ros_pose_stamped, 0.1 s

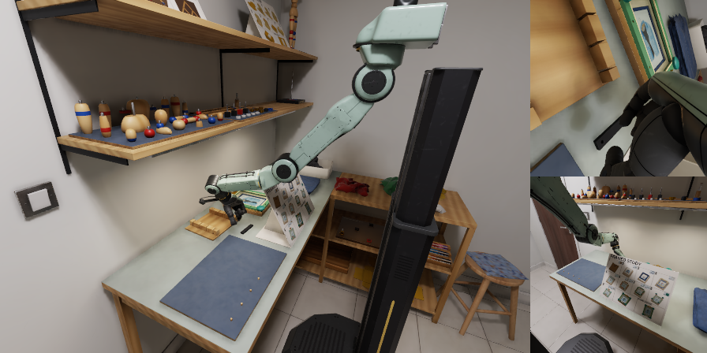R 588 -15 60, -45 7 -89, 20 -96 -18, 19, tips 22 28 129, 23 82 130, 8 52 89, -13 49 80. Base. Camera 34 889 741, 39 -84 -38, -90 -42 3
pose: {position: {x: 0.5884, y: -0.0152, z: 0.0602}, orientation: {x: -0.965, y: -0.118, z: 0.224, w: 0.066}}
gripper: {position: 0.0194}
thumb: {thumb_x: 0.0220, thumb_y: 0.0284, thumb_z: 0.1289}
index: {index_x: 0.0228, index_y: 0.0815, index_z: 0.1304}
middle: {middle_x: 0.0082, middle_y: 0.0523, middle_z: 0.0892}
ring: {ring_x: -0.0132, ring_y: 0.0486, ring_z: 0.0797}
base: {forward: 0.0000, left: 0.0000, turn_left: 0.000}

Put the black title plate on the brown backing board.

pose: {position: {x: 0.5820, y: -0.0185, z: 0.0564}, orientation: {x: -0.932, y: -0.264, z: 0.249, w: 0.004}}
gripper: {position: 0.0184}
thumb: {thumb_x: 0.0220, thumb_y: 0.0284, thumb_z: 0.1279}
index: {index_x: 0.0228, index_y: 0.0795, index_z: 0.1294}
middle: {middle_x: 0.0082, middle_y: 0.0524, middle_z: 0.0888}
ring: {ring_x: -0.0132, ring_y: 0.0485, ring_z: 0.0798}
